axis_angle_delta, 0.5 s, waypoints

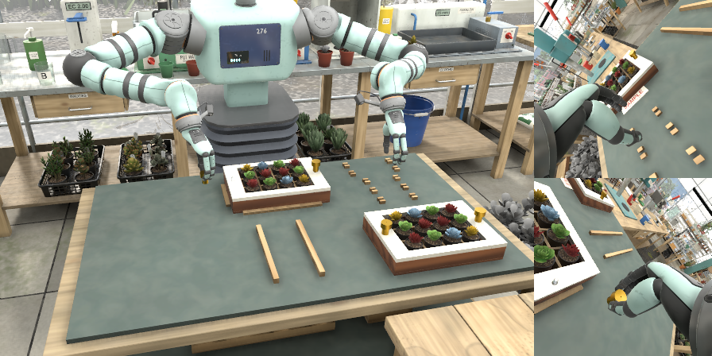R 482 -189 118, 0 0 -100, 95 32 0, 18, tips 13 22 105, 18 52 106, 3 53 106. L 515 294 133, 0 0 -100, -100 0 0, 50, tips 13 -8 104, 18 -71 106, 4 -71 105. Base. Camera 1549 -258 699, -85 18 -49, 21 98 0

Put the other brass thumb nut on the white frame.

right position: -5.2 7.4 -0.9; rotation: 0.03 0.03 1.00 11.1; gripper: 0.3; thumb: 0.1 1.2 -0.3; index: -0.1 -0.8 -0.2; middle: 0.0 -0.5 -0.1
left position: 0.0 0.1 -0.1; gripper: 4.9; thumb: 0.0 0.0 0.0; index: 0.0 0.0 0.0; middle: 0.0 0.0 0.0
base: 0.0 0.0 0.0
